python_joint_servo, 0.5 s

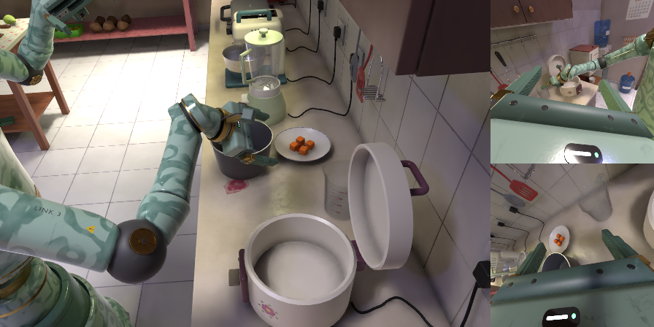R joints 59 26 -59 95 35 -83 -65, 655 -129 974, 82 2 -57, -30 -84 -45, 107. L joints 33 45 5 135 -90 72 -57, 380 147 1240, 26 -96 -7, -91 -22 -35, 110. Torso joints 333. Camera 312 -751 1498, 32 70 -64, 89 -45 -5
right.servo_j([1.037, 0.448, -1.035, 1.652, 0.618, -1.453, -1.134])
right.gripper.move(0.107)
left.servo_j([0.584, 0.780, 0.082, 2.355, -1.576, 1.253, -1.003])
left.gripper.move(0.110)
torso.move(0.333)

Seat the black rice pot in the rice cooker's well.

right.servo_j([1.126, 0.284, -1.194, 1.447, 0.693, -1.393, -1.433])
left.servo_j([0.584, 0.780, 0.083, 2.355, -1.575, 1.254, -1.004])
